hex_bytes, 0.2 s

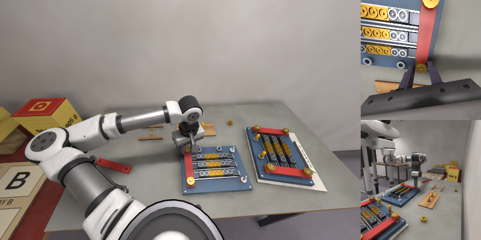R 29 493 316, 0 100 1, -91 1 -40, 34. Base. Camera 551, 0 71 70, 100 0 0

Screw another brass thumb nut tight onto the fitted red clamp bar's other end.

7FE8037F680D820265B0D800800800
